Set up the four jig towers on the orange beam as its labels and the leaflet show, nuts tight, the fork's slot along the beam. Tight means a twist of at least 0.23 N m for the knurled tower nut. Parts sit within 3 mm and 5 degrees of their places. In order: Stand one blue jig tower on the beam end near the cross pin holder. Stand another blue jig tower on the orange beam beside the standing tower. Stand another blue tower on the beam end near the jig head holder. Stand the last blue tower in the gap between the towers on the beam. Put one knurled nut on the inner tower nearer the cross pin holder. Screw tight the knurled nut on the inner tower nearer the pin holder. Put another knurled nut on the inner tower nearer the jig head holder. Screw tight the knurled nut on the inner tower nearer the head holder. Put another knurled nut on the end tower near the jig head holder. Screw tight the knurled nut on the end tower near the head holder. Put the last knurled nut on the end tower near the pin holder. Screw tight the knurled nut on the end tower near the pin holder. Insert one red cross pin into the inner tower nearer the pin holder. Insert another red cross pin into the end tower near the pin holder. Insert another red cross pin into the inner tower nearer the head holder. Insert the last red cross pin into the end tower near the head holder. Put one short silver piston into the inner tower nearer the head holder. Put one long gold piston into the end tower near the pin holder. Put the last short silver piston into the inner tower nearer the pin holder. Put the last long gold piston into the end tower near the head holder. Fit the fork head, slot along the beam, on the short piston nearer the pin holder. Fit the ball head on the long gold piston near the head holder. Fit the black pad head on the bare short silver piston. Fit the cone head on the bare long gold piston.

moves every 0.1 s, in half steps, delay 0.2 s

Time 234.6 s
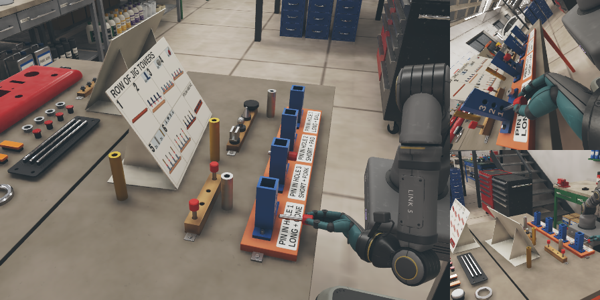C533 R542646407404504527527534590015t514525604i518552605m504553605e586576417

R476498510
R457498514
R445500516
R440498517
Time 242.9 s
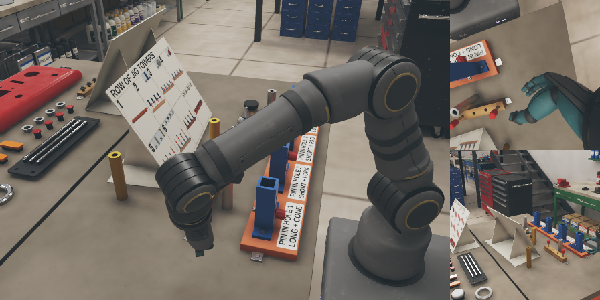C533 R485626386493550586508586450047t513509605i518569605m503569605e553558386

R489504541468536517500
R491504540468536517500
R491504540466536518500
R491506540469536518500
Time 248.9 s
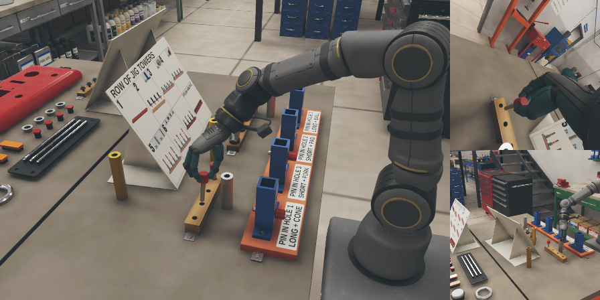C533 R488626424488599487407485467015t513525604i517552605m503553604e574553397

R561464552471532522500
R564470553471532522500
R567476554471532522500
R569484554471534522500
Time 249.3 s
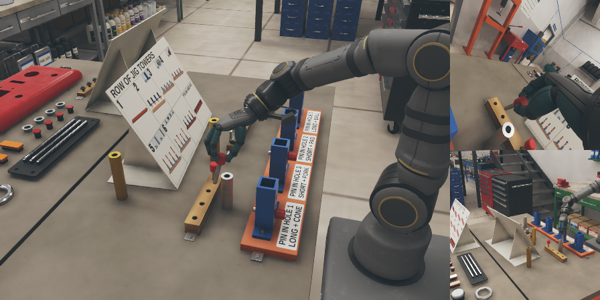C533 R497619431472593475406469489015t513525604i517552605m503553604e581552394

R569488554470534520500
R569492554470534520500
R568494555471532522500t500511497i500492498m501497499
R568494555471532522500
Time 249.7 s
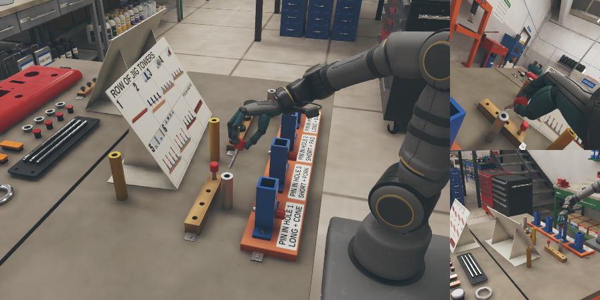C533 R508616440455584468411457513015t513525604i517552605m503553604e584553393

R568494555471534522500
R569494554471534522500
R569494554471534522500
R569494554471534522500
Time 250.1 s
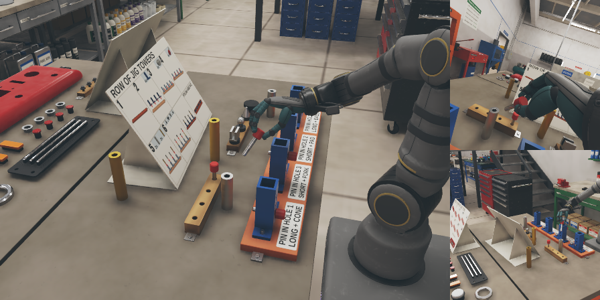C533 R519614449439571465421450537015t512525604i518552605m503553605e583552395

R568496553471534522500
R568500553471534522500t502512496
R568502553471532522500t502511497
R567508551471532522500
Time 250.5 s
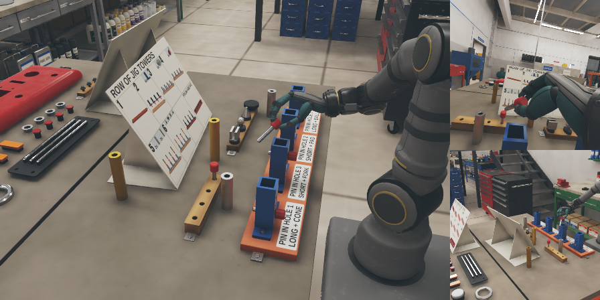C533 R531613457424557468437449559015t511525604i518552605m503553605e581553399

R566514552471532522500t502512497m500496499
R565520550471534522500
R565526550471534522500t502511497
R563528548471534522500t502513496i500491497m500495498
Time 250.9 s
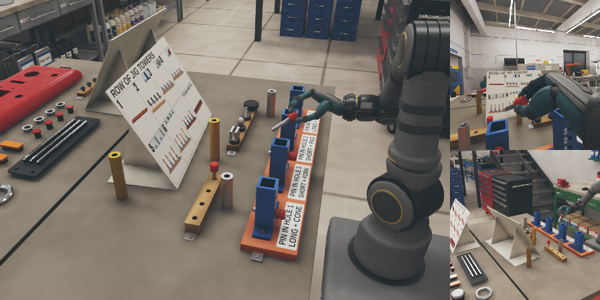C533 R542614466412541475456453577015t512525604i518552605m503553605e576554408

R563530548471534522500t502515495i499490496
R562532547471534522500t502517494i499489495m500494497
R560534546471534522500i499489496m501494498
R555540542471534522500t503518494i499488496m501493498
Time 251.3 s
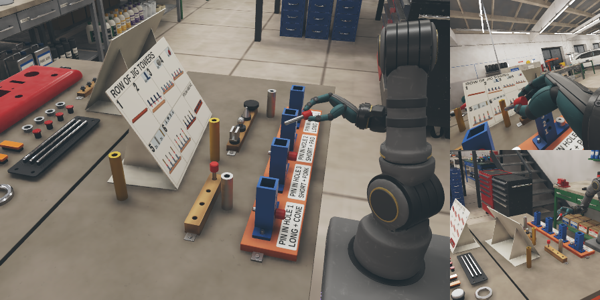C533 R552618474404526487478463590015t512525604i518551605m503553605e573558420

R547548537471534522500
R541560529471534522500
R532570523471534522500
R525576518471534522500
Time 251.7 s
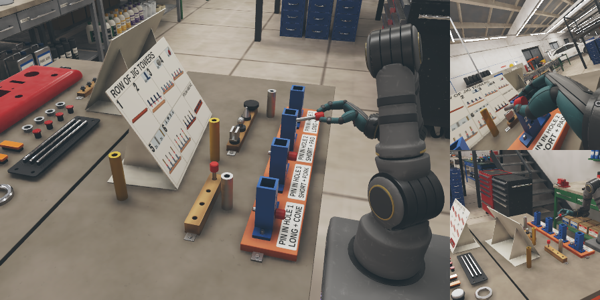C533 R562624481401513503500477597014t512525604i518551605m503553605e573564429

R517576518472532519500
R502560515479526515500
R488542514485518509500t502515495i500489496
R485522509491510505500t502517494
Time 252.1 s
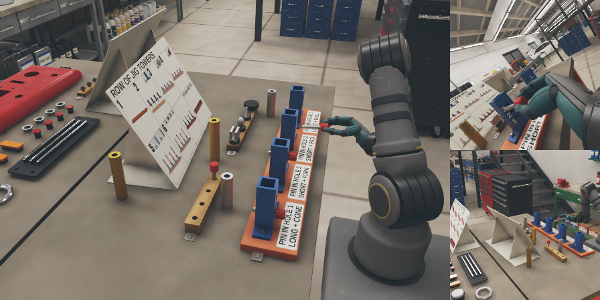C533 R566636485402502520520494598014t512525604i517551605m503553605e573571438

Rt502512497i500491497m500495498
Ri499492497
hold
hold
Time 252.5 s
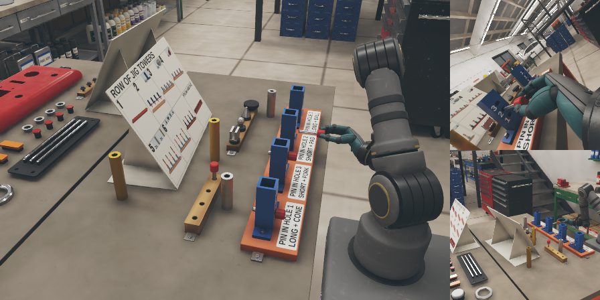C533 R564640487403500526526500597015t512525604i519551605m503553605e572572439

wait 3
R497498499501500502500
hold
R488500503
R475500505
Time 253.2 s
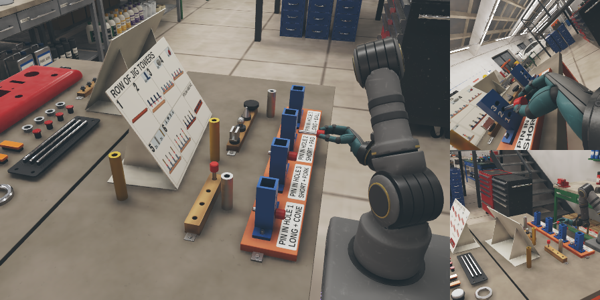C533 R564640487403500526526500597015t512525604i518551605m503553605e572572439

R458500511
R445500514
R442498516
R445498514
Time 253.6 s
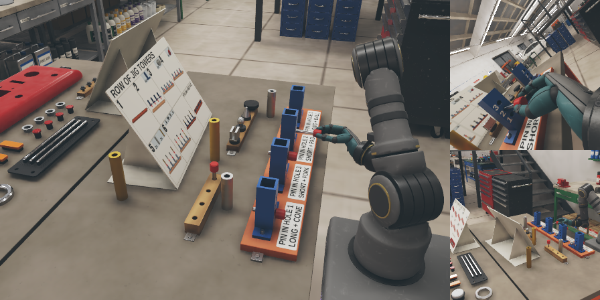C533 R560640488403499526526500597015t512525604i518551605m503553605e570571438

R455498510
R466500509
R478500506
hold
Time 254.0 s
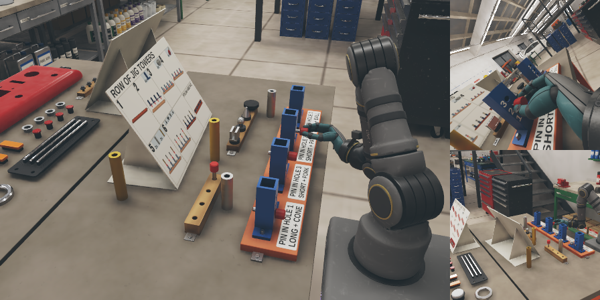C533 R552640490403499526526500597015t512525604i518551605m503552605e567570436

hold
Rt502515495i499491497
Rt502518494i499490497m501494498
Rt503519493i499489496
Rt501510497i500494498m500497499
R498500501t500499500i500500499m499500500
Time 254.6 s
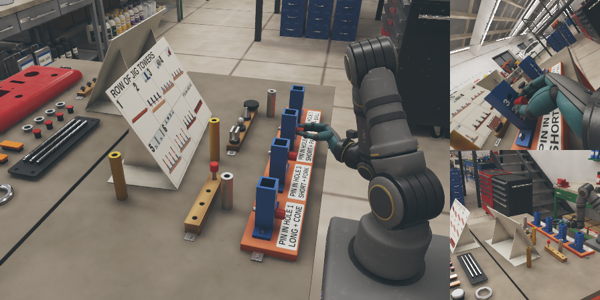C533 R550640491403499526526500597015t512525604i518551605m503553605e567570436

Ri500501500m500501500
Rt500498500i500502500m500502500
Rt500498500i500502500m500502500
Rt500497500i500503500m500503500
R510496497t500492500i500509500m500509500
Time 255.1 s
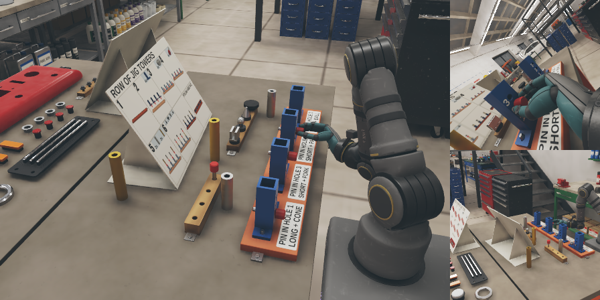C533 R550640491403499526526500597019t512522604i518553605m503554605e567570436

R524490490502498496500t500488500i500515500m500514500
R530476487506492490500m501512500
R519458489512484481500
R502442492516478472500t501497500
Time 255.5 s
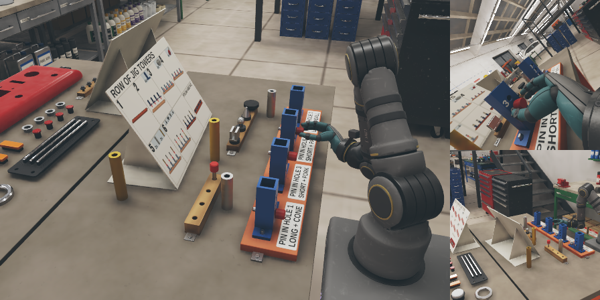C533 R553639490403501525525498597042t512512604i518566605m503567605e568569435

R490430492518474468500
R481426491519472465500
R474428487521472464500
R465438484521472464500
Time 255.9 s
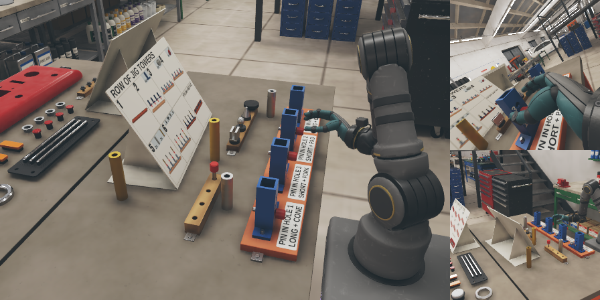C533 R553629488402515512510486599047t513509604i518569605m504569605e571561425

R457452479521472464500
R448466475521470464500
R439478471521470464500
R432486468523470463500
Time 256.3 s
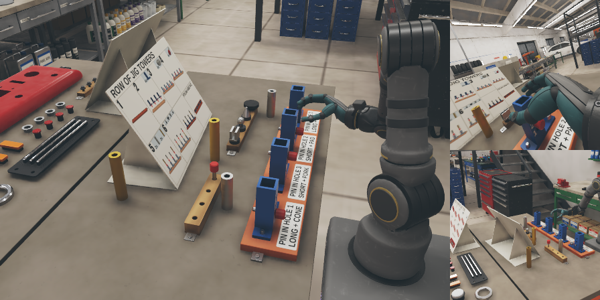C533 R546621484406534500490475596048t513509604i518569605m504569605e574555412

R430492465523470463500
R430494465521470464500
R430496465521472464500
R429496466521472464500
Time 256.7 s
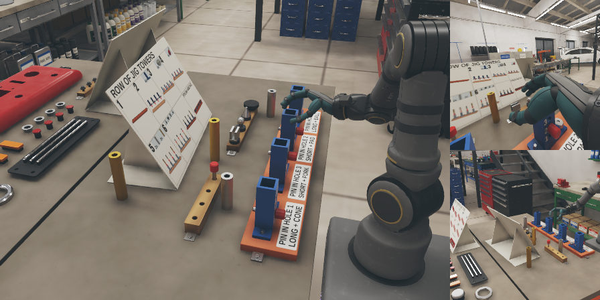C533 R536620478416554490468468589048t513509604i518569605m504569605e578553403

R429498466521472464500
R429500463520472463500
R429502463520472463500
R430506465521470464500
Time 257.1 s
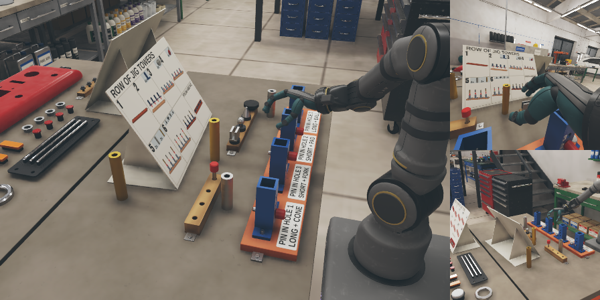C533 R525620472431571484448467579048t513509604i518569605m504569605e581553397

R430512465521470464500
R430520465521470464500
R430524465521472464500
R433526465521472464500
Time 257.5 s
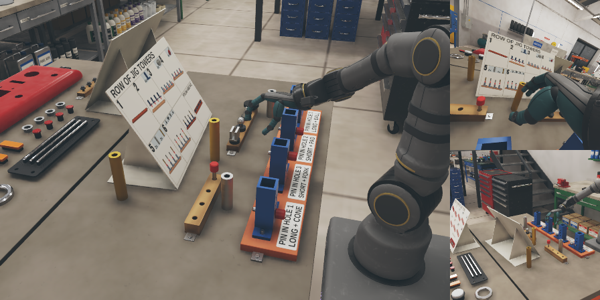C533 R514622466451585483429472565048t513509604i518569605m504569605e581552396

R433526465521472464500
R433528465521470464500
R432528464521470464500
R432528464521472464500
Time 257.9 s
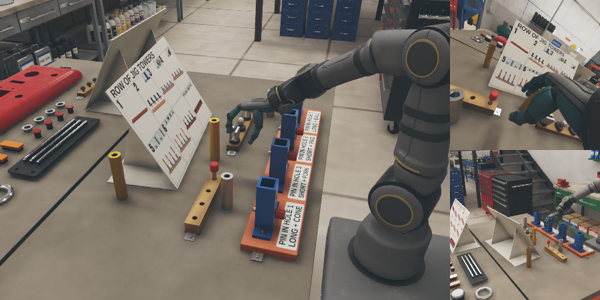C533 R504627461472595488415481549048t513509604i518569605m504569605e577552397

R432530464522472466500
R439534468519474470500
R452536475516480476500
R469532483510486485500
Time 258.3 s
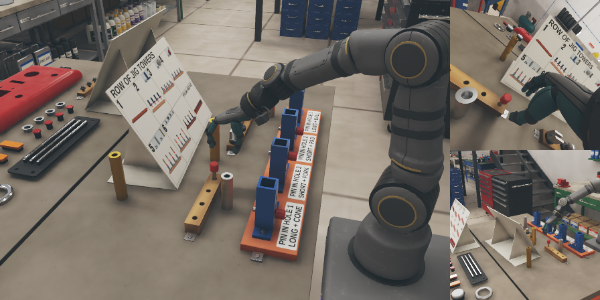C533 R493632455493600496406494533048t513509604i518569605m504569605e571553400

R483520491505494492500
hold
R498502501
hold
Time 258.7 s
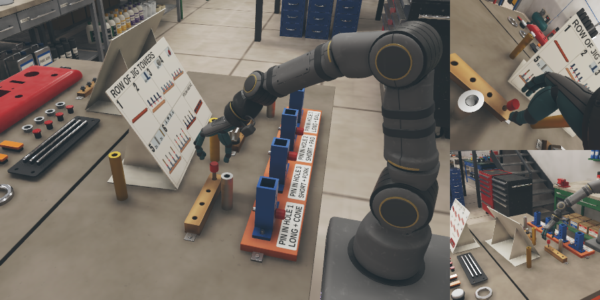C533 R490636453500600500404500527048t513509604i518569605m504569605e567554402

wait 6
R500516500t500507500i500494500m500495500
R501532502t500512500i500489500m500489500
R501538502t500513500i500488500m500488500
R499530503t500511500i500489500m500488500
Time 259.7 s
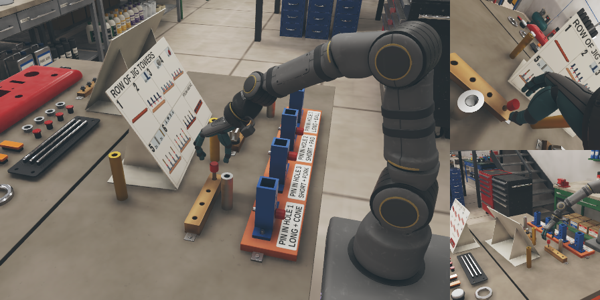C533 R490638453500600500404500527042t513512604i518566605m504567605e566554402

R498516501t500507500
R500508500t500504499i499498500m500498500
Rt501510497i499494498m500497499
Rt501512496i499493498m500497498
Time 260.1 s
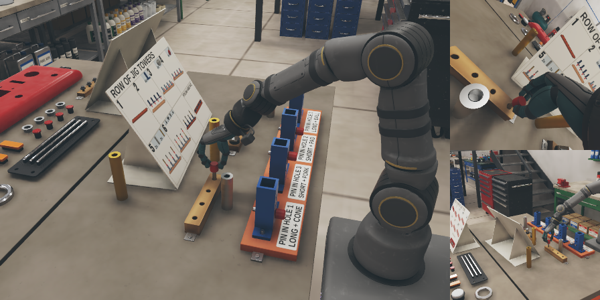C533 R490642453500600500404500527018t513524605i518554605m504554605e564555403

Rt501512496i500491497m500495498
R498498501
R498488501
R498472501t501512497i499491498
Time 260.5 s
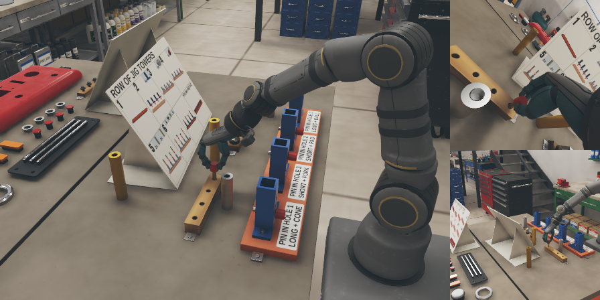C533 R490643453500600500404500527015t513526604i518554605m503554605e564555403

R499450503m500495498
R501434502t501513496i499491497
R501444502t501514496i499490497m500494498
hold
